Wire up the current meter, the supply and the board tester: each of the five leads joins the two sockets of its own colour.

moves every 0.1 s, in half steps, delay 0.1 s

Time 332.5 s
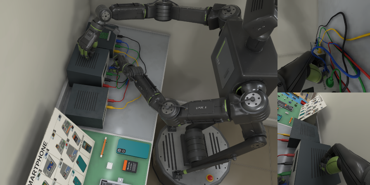C557 R465797491495600496435493425000t514537624i516556626m506543574r490541566l479539559e551758533 L492826497426565517478500403002t517465623i516440625m507455563r490457556l478458551e556772402

hold
hold
hold
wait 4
Rt502497500
hold
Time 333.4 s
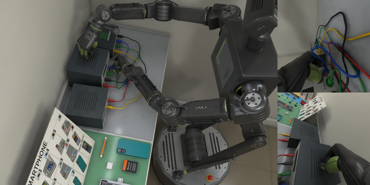C557 R465797491495600496435493425000t515538625i516556626m506543574r490541566l479539559e551758533 L492826497426565517478500403002t516465623i516440625m507455563r490457556l478458551e556772402

hold
hold
hold
hold
hold
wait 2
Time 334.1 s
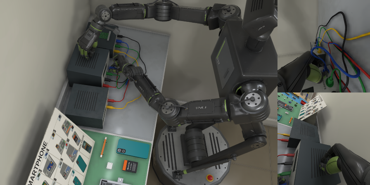C557 R465797491495600496435494425000t515537624i516556626m506543574r490541566l479539559e551758533 L492826497426565517478500403002t516465623i516440625m507455563r490457556l478458551e556772402

hold
hold
Rt502498502
hold
hold
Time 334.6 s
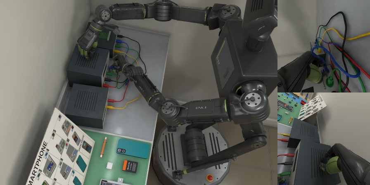C557 R465797491495600496435493425000t515537625i516556626m506543574r490541566l479539559e551758533 L492826497426565517478500403002t516465623i516440625m507455563r490457556l478458551e556772402

hold
hold
hold
hold
hold
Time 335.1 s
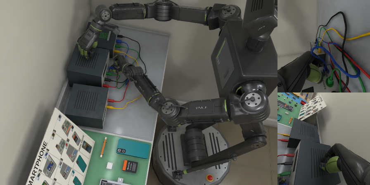C557 R465797491495600496435493425000t515537625i516556626m506543574r490541566l479539559e551758533 L492826497426565517478500403002t515465623i517440625m507455563r490457556l478458551e556772402

hold
Rt502497500
hold
hold
hold
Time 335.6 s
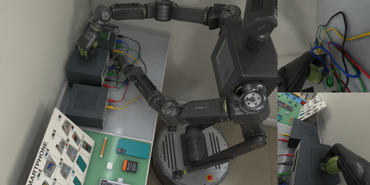C557 R465797491495600496435494425000t515537624i516556626m506543574r490541566l479539559e551758533 L492826497426565517478500403002t515465623i517440625m507455563r490457556l478458551e556772402

hold
hold
hold
hold
hold
hold
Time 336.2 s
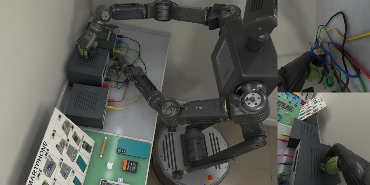C557 R465797491495600496435494425000t515537624i516556626m506543574r490541566l479539559e551758533 L492826497426565517478500403002t514465623i517440625m507455563r490457556l478458551e556772402

Rt502498502 L494502495t504472488i505531484
L499504496t504474489i504528486
L501504496t504476491i504527488
Rt501498501 L501504496t505477491i504525488
L499502498t505477492i503524489
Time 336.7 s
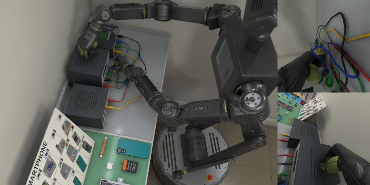C557 R465797491495600496435493425000t515537625i516556626m506543574r490541566l479539559e551758533 L493826496426565517478500402003t513467624i517441625m507455563r490457556l478458551e556773401

Lt506477492i504522490
Lt505477492
Li504521491
hold
Lt502477491i504520491
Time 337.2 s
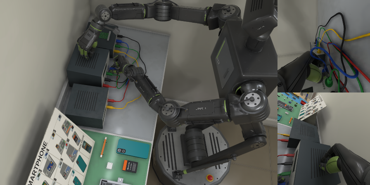C557 R465797491495600496435494425000t515537625i516556626m506543574r490541566l479539559e551758533 L493827496426565516478500402004t516468625i516442625m507455563r490457556l478458551e556773401

hold
L502500499
Rt501499500 Lt503478492
L499500498
hold
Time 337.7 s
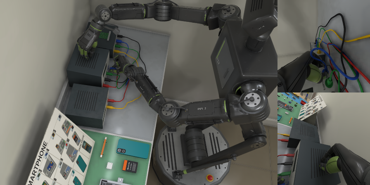C557 R465797491495600496435494425000t515537624i516556626m506543574r490541566l479539559e551758533 L493827496426565516478500402004t514467624i519441625m507455563r490457556l478458551e556774401

hold
L500500500501496504500
L500498500503492510500t506478492
L500500500503490510500
L500498500503490510500e523532505
L501498502503490510500
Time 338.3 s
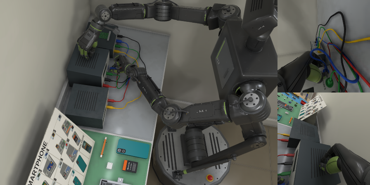C557 R465797491495600496435494425000t515537624i516556626m506543574r490541566l479539559e551758533 L493826497421560513484500401004t516467624i519441625m507455563r490457556l478458551e561781402

L500500500503490510500e521526508
Rt501500501 L500500500502494506500
hold
hold
hold
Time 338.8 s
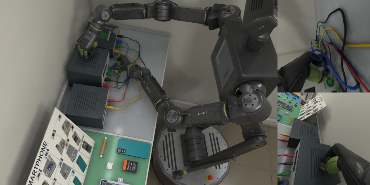C557 R465797491495600496435494425000t515537625i516556626m506543574r490541566l479539559e551758533 L494826497418556510489501401004t516467624i519441625m507455563r490457556l478458551e564784403

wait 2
L497500497
hold
Lt506477491i501520491
hold
L497500499500498500500
hold
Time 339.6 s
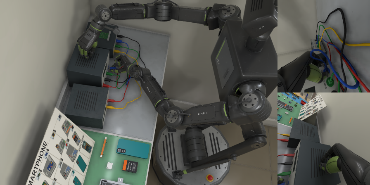C557 R465797491495600496435494425000t515537625i516556626m506543574r490541566l479539559e551758533 L493826497417556510489501401004t518467624i519441625m507455563r490457556l478458551e564784403

L497500499500500500500
hold
Lt503474489i501524488
Rt501499500 L497500499502504499500t503471488i502527487
L498500501504508499500t503470487e486484490
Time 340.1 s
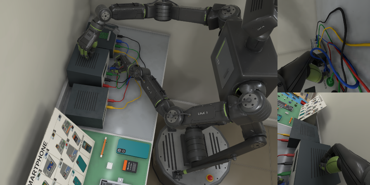C557 R465797491495600496435494425000t515537625i516556626m506543574r490541566l479539559e551758533 L493826497417556510489501401004t519467624i518441625m507455563r490457556l478458551e564784402

L498500501506510498500
L497502499506508498500
hold
L497500499500502500500
Lt500471487
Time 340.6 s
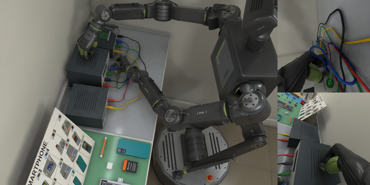C557 R465797491495600496435494425000t515537624i516556626m506543574r490541566l479539559e551758533 L493826497419556517483504402003t520466624i516441625m507455563r490457556l478458551e561781401

hold
hold
L499500498t499474489i505525488
L501500497t498479492i504521491
Lt498482494i503518493
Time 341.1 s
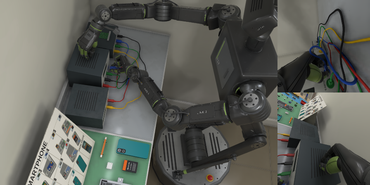C557 R465797491495600496435494425000t515537624i516556626m506543574r490541566l479539559e551758533 L493826497419556517482504402003t519466624i516441625m507455563r490457556l478458551e561781401

Lt498484495i502516494
Lt500485495i502515495
Lt500486496i502513496
Lt501487496i502512496
hold
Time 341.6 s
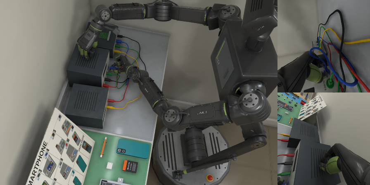C557 R465797491495600496435494425000t515537624i516556626m506543574r490541566l479539559e551758533 L494826497419556517483504402004t516467624i516440625m507455563r490457556l478458551e561781400

Rt500500501 Lt501485495i502514495
L497500499t502482494i503516494
L496500499i503517494
Li503517493
L495502497
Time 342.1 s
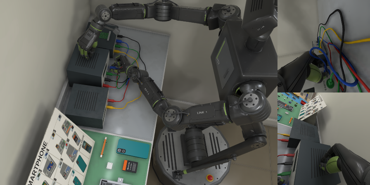C557 R465797491495600496435494425000t515537625i516556626m506543574r490541566l479539559e551758533 L493826497419556517482504402004t516467624i516441625m507455563r490457556l478458551e561781401

L492502496
hold
L493502498
Rt501499500
hold
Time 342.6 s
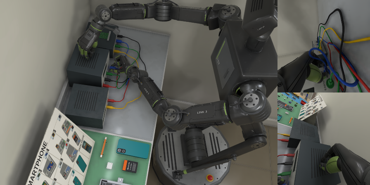C557 R465797491495600496435494425000t514538625i516556626m506543574r490541566l479539559e551758533 L493826497419556517482504402004t516467624i516441625m507455563r490457556l478458551e561780401

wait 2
L497502497
L499502496
L499504496t500481493i503516494
L497504497
L495502497
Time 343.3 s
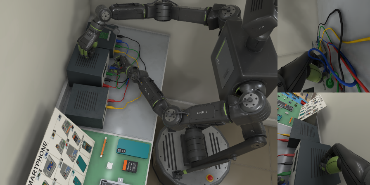C557 R465797491495600496435494425000t515537624i516556626m506543574r490541566l479539559e551758533 L493826497419556517482504402004t516467624i516441625m507455563r490457556l478458551e561781401

L493500498
L493500498t502482494
hold
Rt501499501
hold
Lt503478492i503520492
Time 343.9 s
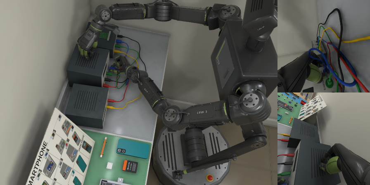C557 R465797491495600496435494425000t515537624i516556626m506543574r490541566l479539559e551758533 L493826497419556517482504402004t515467624i517441625m507455563r490457556l478458551e561781401

Lt504468485i505530484
Lt505466484i506532483
L492502496t505465483i505533482
L490502495
L487502494
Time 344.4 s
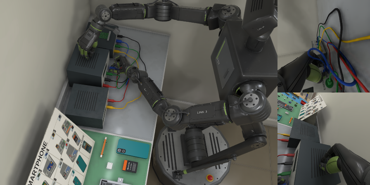C557 R465797491495600496435494425000t515538624i516556626m506543574r490541566l479539559e551758533 L493827497419556517482504402003t515466624i516441625m507455563r490457556l478458551e561780401

L486502494
hold
hold
L492504494
L494504495
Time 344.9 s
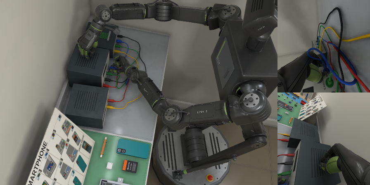C557 R465797491495600496435493425000t514538624i516556626m506543574r490541566l479539559e551758533 L492826497419556517482504402003t515466624i517441625m507455563r490457556l478458551e561780401

Rt501498501 L494504495
L494502495
hold
hold
L495502497t504473489i504527488m500500499
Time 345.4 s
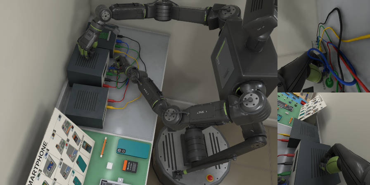C557 R465797491495600496435493425000t515538624i516556626m506543574r490541566l479539559e551758533 L493827497419556517482504402003t515466624i517441625m507455563r490457556l478458551e561780401

L497502497t504480492i503520492
L497502497t504484495i502516494
L497502497t503487496i501513495
L499502498t502490497i499511496
L503502497t502491497i500509497
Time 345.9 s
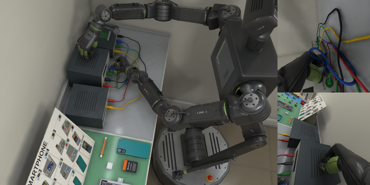C557 R465797491495600496435494425000t515537624i516556626m506543574r490541566l479539559e551758533 L493827497419556517482504402004t516467624i516440625m507455562r490457556l478458551e561781401

L505502496t502492498i501507498
L505500496t501493498i501506498m500500501
Lr500500501l501500501
Lt500493499i500505499m499500502
Lt500494499m499500502r500501502l501501502
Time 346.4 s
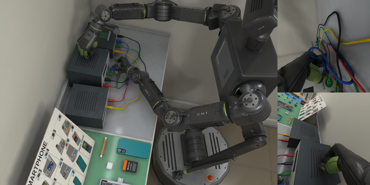C557 R465797491495600496435494425000t515537625i516556626m506543574r490541566l479539559e551758533 L494827496419556517483504402005t516468624i516440625m507455563r490457557l478458551e562782399

Lm500500502
Lm500500502
Li501506498r500500501
L498500501500502500500t501491497i502510497l500500501
L498498501500506500500t501486495i502514495l500499500
L496496501502506499500t501485495i502514495m500500499r500499498l500499499
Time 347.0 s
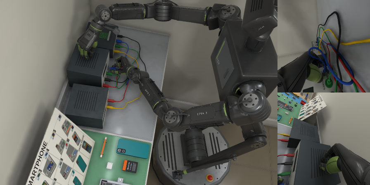C557 R465797491495600496435494425000t515537625i516556626m506543574r490541566l479539559e551758533 L494827497419556518481504402004t516467625i516440625m506455565r490458559l478459553e561781399

L494496500i502515495m500500498
L496496501500502500500l500500498
Lm500500498r500500499
hold
hold
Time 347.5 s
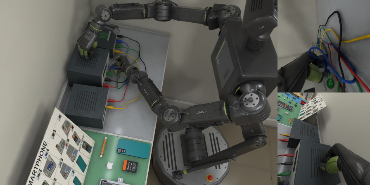C557 R465797491495600496435494425000t515537625i516556626m506543574r490541566l479539559e551758533 L494826497419555520479504402004t516467624i516440625m506455563r490457556l478458551e560779399

L497502497t501482494i503517493
L495502497i503518493
L491500497
L491500499t502481493
L493500498
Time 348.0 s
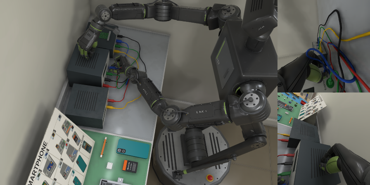C557 R465797491495600496435494425000t515537625i516556626m506543574r490541566l479539559e551758533 L493826497419555520479504402004t516467624i516441625m506455563r490457556l478458551e559778400

Rt501499500
L495502497
L495504497
hold
hold
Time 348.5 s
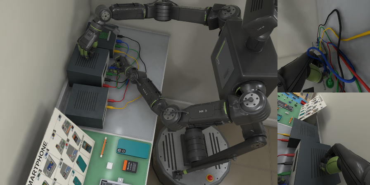C557 R465797491495600496435494425000t515537624i516556626m506543574r490541566l479539559e551758533 L493826497419555520479504402003t516466624i516440625m506455563r490457556l478458551e559778400

hold
L495504497
Rt501499501
L493504498
L493504498
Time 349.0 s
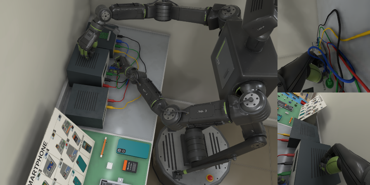C557 R465797491495600496435494425000t515537624i516556626m506543574r490541566l479539559e551758533 L493827497419555520478504402003t516466624i516440625m506455563r490457556l478458551e559778400

L495504497
Lt500482494
Rt501499501
hold
Lt502477491i504522490
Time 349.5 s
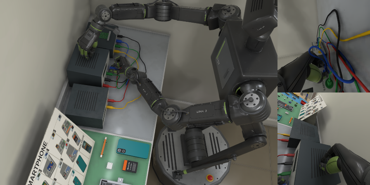C557 R465797491495600496435494425000t515537624i516556626m506543574r490541566l479539559e551758533 L493827497419555520479504402004t515467624i516440625m506455563r490457556l478458551e559778400

Lt504463482i507535481m500500501l501500501
L492502496t506456474i509542473
L491502497i507542472
L488502495t509456474l500500499
L484502497m500500499
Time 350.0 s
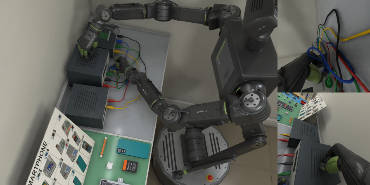C557 R465797491495600496435494425000t514538624i516556626m506543574r490541566l479539559e551758533 L493827497419556520479504402001t513464623i516440625m507455564r490457557l478458551e559778400

L482502495t510458476r500500499
L482502495
hold
L484502495
R501538497
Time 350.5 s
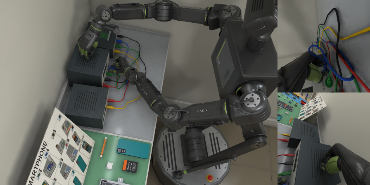C557 R465797491495600496435493425000t514538624i516556626m506543574r490541566l479539559e551758533 L492827497419555521478504403001t516463623i516438625m507455563r490457556l478459551e559777400

Lt506460477i510545471
Rt502498501
Lt505463478i510544473
Rt502497501 L491504497500498500500t504465481i509542476
L495504497t504467482i509541477
Lt503468483i508540478
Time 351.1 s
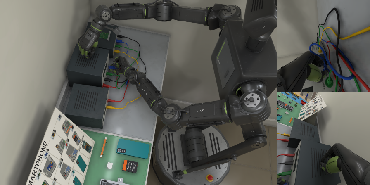C557 R465797491495600496435493425000t514538624i516556626m506543574r490541566l479539559e551758533 L492827497419556520479504402001t517463623i515438625m507455563r490457556l478459550e559778400

L493502498t503469484i508539479
Li508538480
hold
Lt502473487i507535483m500499500
L495502497t500480492i505528488
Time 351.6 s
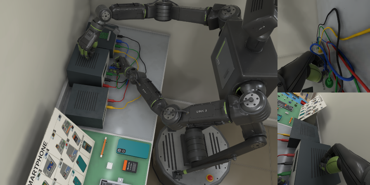C557 R465797491495600496435493425000t515538624i516556626m506543574r490541566l479539559e551758533 L492827497419555520479504402001t517463623i515438625m507455563r490457556l478459550e559778400

L497502499t499488496i503520493r500499499l500499500
Rt501497501 Lt499490497i502515495
Lt500492498i502511497
Lt500493498i501509497
Lt500494498i501507498m500501501r500501501l501501501
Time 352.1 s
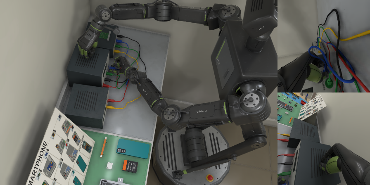C557 R465797491495600496435493425000t515537624i516556626m506543574r490541566l479539559e551758533 L493827497419555520479504402005t515467624i516440625m507455562r490456555l478458550e559778400

Lt500495499i500505499m500501502r500501502l501501502
Lt500496499i500504499m500501504r500502503l501502503
Lt501494499i501505499m500501504r500501504l501501503
L497502497t501489497i502510497
L499502496t502483495i503515495m500499500r499500500l500499500
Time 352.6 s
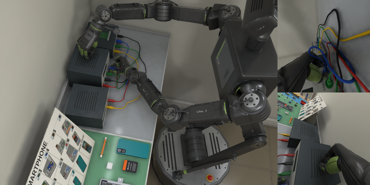C557 R465797491495600496435493425000t515537624i516556626m506543574r490541566l479539559e551758533 L493827497419555520479504402005t515468625i516440625m507456566r490458559l479460553e559779400

Rt501498502 L501502496i502516494m500499498r499499498l500499498
L507500496i502516494
L517496495m500500497r500499498
L527492493r500499498l500500499
L532484490500498500500e510516472
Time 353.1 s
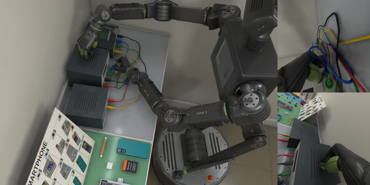C557 R465796491495600495435493425000t515538625i516556626m506543574r490541566l479539559e551758533 L496826496419555520479504402004t515467624i516440625m507455564r490457557l478459552e561782397

R503538497t501497500 L538476486500496500500e513518469
L538472475499490498500
L540470466499484498500
L535472453499478498500
Rt501499500 L528478443499472498500
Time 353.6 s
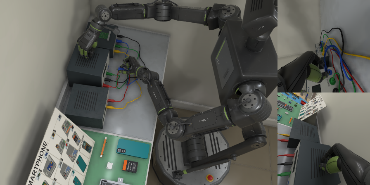C557 R465797491495600496435494425000t515536625i516556626m506543574r490541566l479539559e551758533 L507819490418556512488504401004t515467624i516440625m507456563r490457556l478459551e568789388

R504536499 L519484435499468496500
L514490431499466496500
L511496429499464496500
Rt501499501 L509502428497464497500
L509504430497466497500
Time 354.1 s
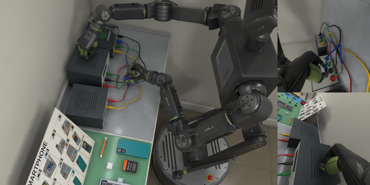C557 R465797491495600496435494425000t515537624i516556626m506543574r490541566l479539559e551758533 L512816471420559487519504402004t515467624i516440625m507456563r490457556l478459551e579798382

L509508428499466496500
L507510429499466498500
L507510431497466499500e526514490
L505510431497466497500
L504512434499466496500
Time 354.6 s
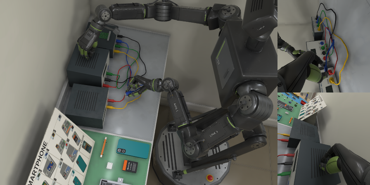C557 R465797491495600496435494425000t515537624i516556626m506543574r490541566l479539559e551758533 L515818451430560462549502413004t515467624i516440625m507456563r490457556l478459551e587802378

L502516441499470496500
L501520445499472496500
L501522445497472497500
L500524448497474499500
L499524456499478498500
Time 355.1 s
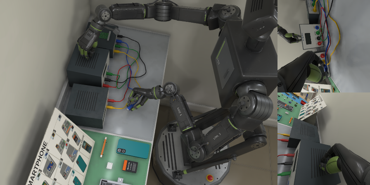C557 R465797491495600496435494425000t515537624i516556626m506543574r490541566l479539559e551758533 L517823434445561444571499430004t515467624i516440625m507456563r490457556l478459551e593805376

L497526465499484498500
L492526475499490498500
L491528484
Rt501499501 L493524492
L494518494e498498492
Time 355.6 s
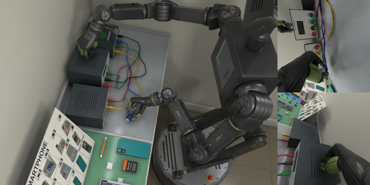C557 R465797491495600496435494425000t515537624i516556626m506543574r490541566l479539559e551758533 L516830427452562438578498438004t515467624i516440625m507456563r490457556l478459551e595806375

L497510497
hold
hold
hold
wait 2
L496506499500488500500
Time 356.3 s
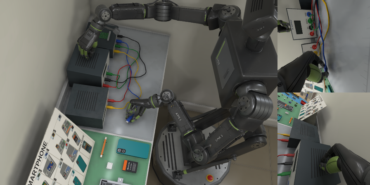C557 R465797491495600496435494425000t515537625i516556626m506543574r490541566l479539559e551758533 L516832426452562438578498437004t515467624i516440625m507456563r490457556l478459551e595806375

L494510500500478500500
L496508501500484500500
Rt501499500
hold
hold
L497502499
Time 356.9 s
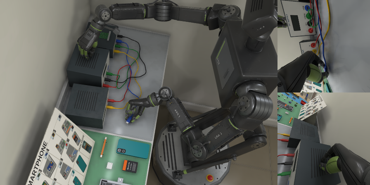C557 R465797491495600496435494425000t515537624i516556626m506543574r490541566l479539559e551758533 L516833426458562433584498446004t515467624i516440625m507456563r490457556l478459551e595806380

L497504499
L497506499
L497506499
L497506499
L497508499
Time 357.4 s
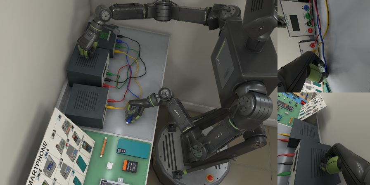C557 R465797491495600496435494425000t515537624i516556626m506543574r490541566l479539559e551758533 L516834426458562433584498446004t515467625i516440625m507456563r490457556l478459551e595806380

hold
Rt501499501 L497500499
hold
hold
hold
